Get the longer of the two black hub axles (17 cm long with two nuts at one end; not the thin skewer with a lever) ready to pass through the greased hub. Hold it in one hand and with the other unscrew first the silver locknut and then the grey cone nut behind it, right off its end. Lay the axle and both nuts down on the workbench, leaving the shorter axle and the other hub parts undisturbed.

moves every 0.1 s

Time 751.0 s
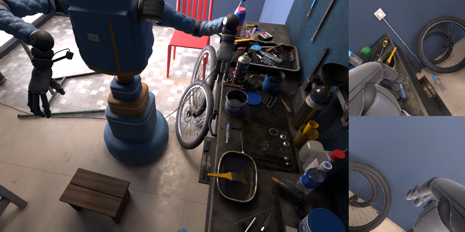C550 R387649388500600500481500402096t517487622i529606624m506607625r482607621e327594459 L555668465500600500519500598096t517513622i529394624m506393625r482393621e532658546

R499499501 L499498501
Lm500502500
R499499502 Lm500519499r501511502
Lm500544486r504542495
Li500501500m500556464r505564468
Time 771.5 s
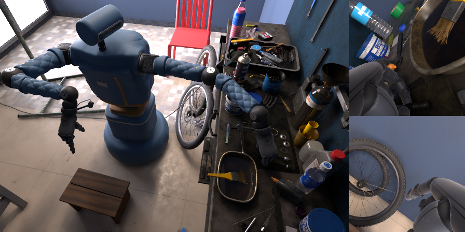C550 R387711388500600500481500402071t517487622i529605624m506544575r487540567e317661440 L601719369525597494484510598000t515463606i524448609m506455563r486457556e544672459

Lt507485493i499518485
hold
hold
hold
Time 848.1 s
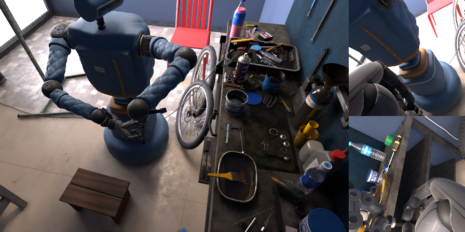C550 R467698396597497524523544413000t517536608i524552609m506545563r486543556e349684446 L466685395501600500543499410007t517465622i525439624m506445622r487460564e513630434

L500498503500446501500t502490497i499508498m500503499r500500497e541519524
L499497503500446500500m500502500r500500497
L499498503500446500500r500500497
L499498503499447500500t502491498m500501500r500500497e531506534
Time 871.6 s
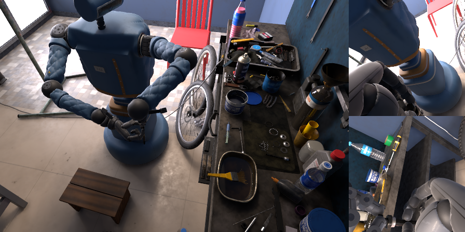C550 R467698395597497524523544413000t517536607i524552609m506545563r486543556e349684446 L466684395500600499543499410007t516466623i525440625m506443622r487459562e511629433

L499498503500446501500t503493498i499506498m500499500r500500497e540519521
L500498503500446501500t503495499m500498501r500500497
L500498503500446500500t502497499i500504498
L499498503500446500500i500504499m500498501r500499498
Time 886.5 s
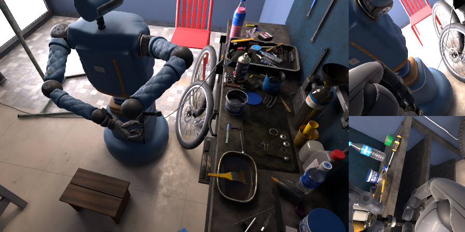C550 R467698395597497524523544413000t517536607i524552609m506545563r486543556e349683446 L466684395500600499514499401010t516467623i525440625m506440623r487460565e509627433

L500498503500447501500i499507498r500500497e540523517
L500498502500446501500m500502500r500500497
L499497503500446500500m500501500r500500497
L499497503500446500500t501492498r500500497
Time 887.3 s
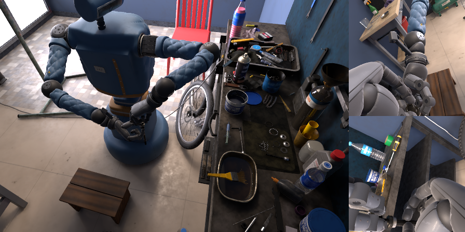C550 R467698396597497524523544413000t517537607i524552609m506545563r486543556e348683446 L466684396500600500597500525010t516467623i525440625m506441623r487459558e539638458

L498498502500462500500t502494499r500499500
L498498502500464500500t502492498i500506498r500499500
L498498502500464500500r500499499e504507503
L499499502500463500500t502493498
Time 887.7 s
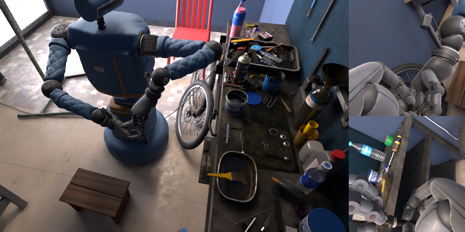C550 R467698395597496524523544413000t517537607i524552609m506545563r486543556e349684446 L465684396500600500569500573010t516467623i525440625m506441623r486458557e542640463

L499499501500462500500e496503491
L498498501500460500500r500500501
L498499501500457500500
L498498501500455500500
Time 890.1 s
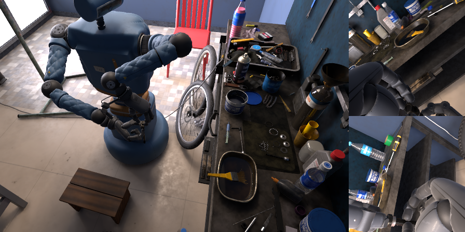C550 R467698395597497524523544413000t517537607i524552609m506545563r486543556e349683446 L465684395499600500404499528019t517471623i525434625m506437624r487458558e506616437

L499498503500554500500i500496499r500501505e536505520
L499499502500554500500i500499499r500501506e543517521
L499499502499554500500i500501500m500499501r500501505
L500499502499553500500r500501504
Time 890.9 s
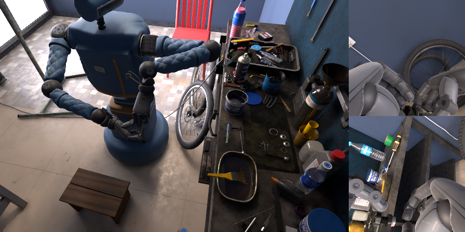C550 R467698395597497524523544413000t517536607i524552609m506545563r486543556e349683446 L465684396500600500527500596024t516473623i525433625m506433624r487460566e539636459

L500499501500541500500
L500498501500539500500
L500498501500538500500
L500499501499539499500
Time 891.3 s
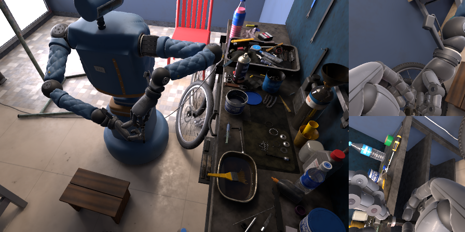C550 R467698396597497524523544413000t517536607i524552609m506545563r486543556e349683446 L465684396499600501571500570024t516473623i525433625m506433624r487460567e542642462

L500499501499539499500e494508485
Re500501500 L500498501500542500500e490512478
L501499501500545500500e484511473
L500499502499549500500
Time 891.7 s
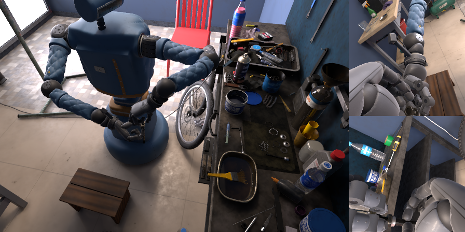C550 R467698395597497524523544413000t517536607i524552609m506545563r486543556e348683445 L466684396500600500599500514024t516473623i525433625m506433624r487460567e538646454

L499499502499552500500
L499498500499554499500
L499499500500554499500e461494462
L499499501500554499500e460490467
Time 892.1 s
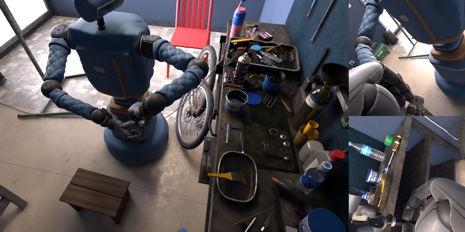C550 R467698395597497524523544413000t517536607i524552609m506545563r486543556e348683445 L466684395499600500572501430024t516473623i525433625m506433624r487460567e525645439

L500498501499555499500
L500498501499551499500e464492477
L499499501499544499500e469479485
L499498501499539499500e471467491
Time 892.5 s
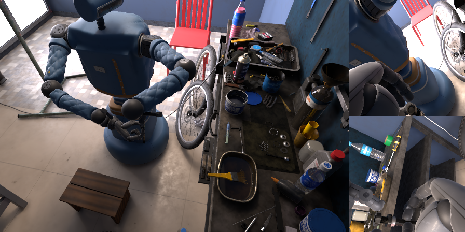C550 R467698395597497524523544413000t517536607i524552609m506545563r486543556e349683446 L466684395499600500507500400024t516473623i525433625m506433624r487460567e511640430

L499497501499542499500e469462496
L499498500499548499500e470464499
L500498501499538499500e480479499
L500498501500517500500
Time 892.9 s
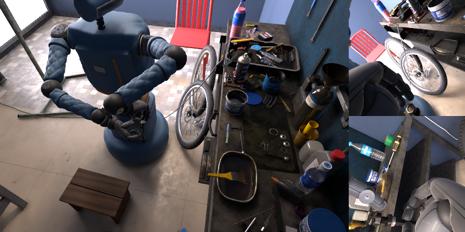C550 R467698396597497524523544413000t517536607i524552609m506545563r486543556e349683446 L466683395500600500451500413024t516473623i525433625m506433624r487460567e501625429

L500499501500504500500
hold
Li500501499
Lt500496500i499506499m500504500
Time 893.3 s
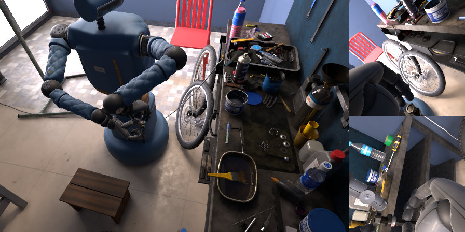C550 R467698395597497524523544413000t517536607i524552609m506545563r486543556e349683445 L466684395500600500450500413023t516473623i525434624m506433624r487460567e501625429

Li500505500
Lt500496500m500504500
L499499502500499500500t500496500i500503500m500504500
L499498502500485500500t500499500i500501500m500501500e499501499
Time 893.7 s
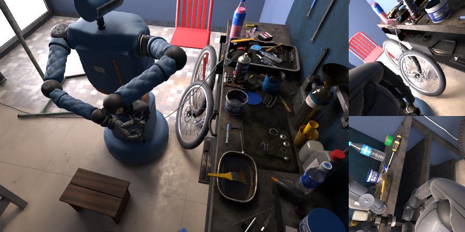C550 R467698395597497524523544413000t517536607i524552609m506545563r486543556e349683445 L466684395500600500453500412013t517468623i525438625m506438624r487460567e501626429

L499498502499463500500t501494498i500504499m500503499r500500499
L500498502499450500500t502486496i499508498m500506498r500500497e514505504
L501499502500446500500t502482494i499510497m500508497
L500498502500446500500r500500497e531515511
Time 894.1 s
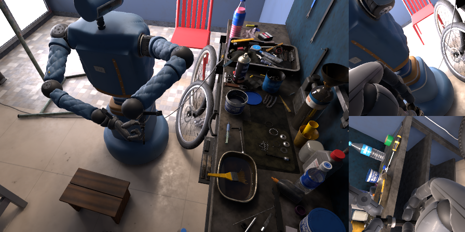C550 R467698396597497524523544413000t517536607i524552609m506545563r486543556e349683446 L466684395500600499526499403006t516464622i525439625m506444622r487460564e508627432

L500498502500446501500i499512496m500504498r500500497e538521515
L500498503500446501500t503488497i499510497m500502500r500500497e540521520
L499498503500446500500t503491497i499509497m500500501r500500497
L499498503500446500500t503492498i499508498m500498501r500500497
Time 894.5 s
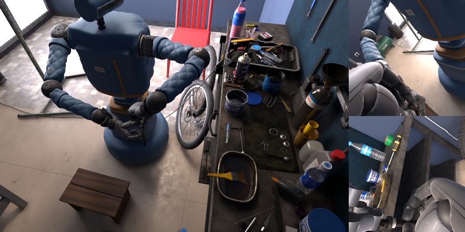C550 R467698396597497524523544413000t517537607i524552609m506545563r486543556e349683446 L466684396501600500589499454005t516464623i525439625m506445622r487460561e525635442

L499498503500446500500t503494498i499507498m500497501e533505535
L499499503500450500500t502497499i500506498m500497501r500499497
L498499502499455500500t502498500i500505499m500497501
L498499502499458500500t502499500i500504499r500498499e516505523
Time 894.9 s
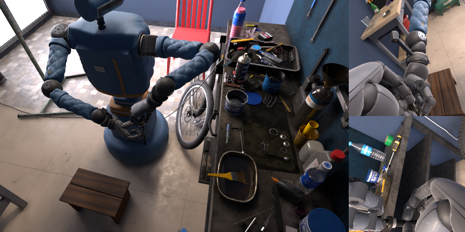C550 R467698396597497524523544413000t517537607i524552609m506545563r486543556e349683446 L466684396501600500598499519009t516466623i525440625m506442623r487459558e538637456

L498498502499461501500t502497499r500499501
L498498502500463500500
L498499502500464500500t501496499r500500502e504508504
L498499502500464500500t501495499e502510499
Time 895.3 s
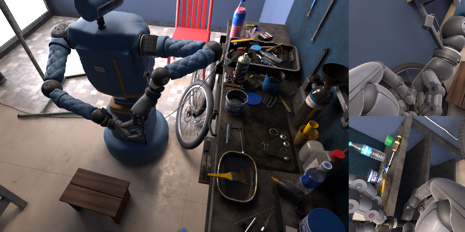C550 R467698396597496524523544413000t516537607i524552609m506545563r486543556e349683446 L465683396500600500572500569010t517467623i525440625m506441624r487458559e542640463

L499499501500463500500t501493499i500504499m500501500r500501500
L499498501500462500500r500500498e493496489
L498498502500459499500i500505498
L498499501500457499500t502495499m500501500
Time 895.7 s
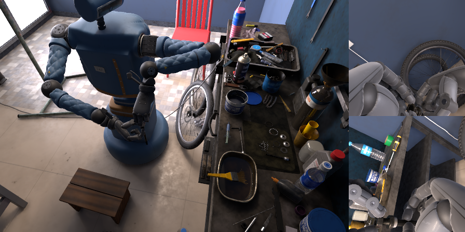C550 R467698396597496524523544413000t516537607i524552609m506545563r486543556e348683446 L465683396499600500513500599009t516466623i525440625m506442624r487458558e540639459

L498499500500455499500t502497499i500504499
L499499500500451499500t502498499m500499500r500500502
L499499500500448499500t502499500i500503500r500501503
L499499500500446499500t501499500m500498501r500501504e454478465
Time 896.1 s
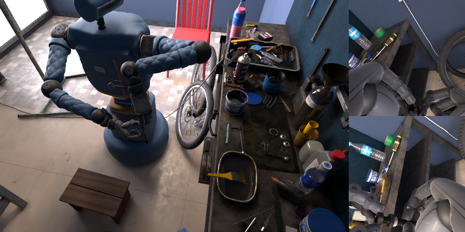C550 R467698395597496524523544413000t516537607i524552609m506545563r486543556e348683446 L465683395499600500442500581010t517468624i525440625m506442624r487459560e527629446

L499499501501446499500r500501503e452478470
L499499501501446499500t501497499r500500503e455478477
L500498501500445499500t501498499i500502499r500500502e456478483
L500498501501445499500e457480487
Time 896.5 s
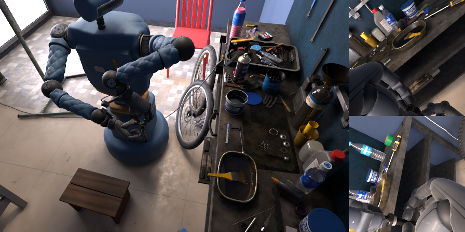C550 R467698395597496524523544413000t517537607i524552609m506545563r486543556e349683446 L465684395499600499403499522011t517468623i525440625m506441624r487459563e508619436

L499498501501458499500r500501501e467487491
L499498501500480499500t500496499
L499498502t501494499i500504499m500502499r500500499
Lt501493499i500505499r500499498
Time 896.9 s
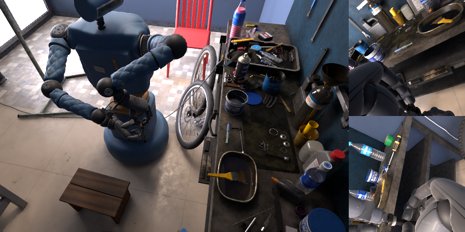C550 R467698395597497524523544413000t517537607i524552609m506545563r486543556e349683446 L465683395500600500401500484010t516466623i525440625m506441624r487459563e501616435

Lr500500497
Lt500498499i500503499r500500499
L499499501501500500500t500501500i500501500m500499501r500501502
Lt500502500i500499500m500498501
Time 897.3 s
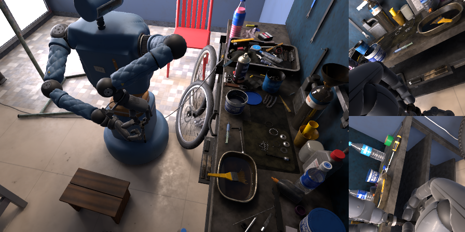C550 R467698395597497524523544413000t517537607i524552609m506545563r486543556e349683446 L465683395500600500401500484010t516467623i525439625m506442624r487459562e500616434

Lt500502500i500498500m500497501
L499498502500512500500t500503500i500498499m500496500
L499498502500534500500t500504500i500497500m500496500
L499498502499550500500t500505500i501494499m500494500r500500501e526500514
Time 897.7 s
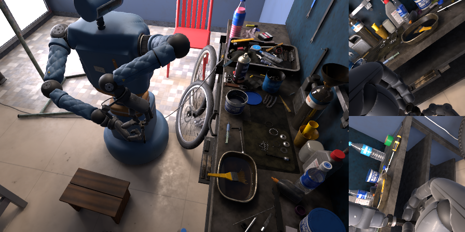C550 R467698395597497524523544413000t517537607i524552609m506545563r486543556e349683446 L465683395500600501402500518017t516470623i525436625m506437625r487460564e504616436

L499498502499554500500m500495500r500500502
L499498502500554500500t501502500i500497499r500500502
L499499502501554500500i500500501r500500502
L500499502500553500500i500501500
